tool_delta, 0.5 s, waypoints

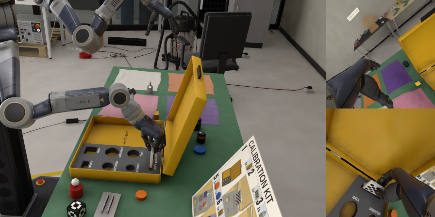R 0 679 896, 0 100 0, 100 0 -5, 3, tips 15 38 124, 24 55 125, 6 56 125, -10 43 56, -22 42 50. L 15 392 1293, 0 100 0, -100 0 5, 96, tips 15 12 123, 21 -106 124, 4 -106 125, -13 -107 122, -28 -104 102. Base. Camera 771, 3 50 87, 100 -6 0

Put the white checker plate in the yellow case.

R502501509497500505497t502519492i497490496m500491496r500500500l500500500 L500500500 B500500500
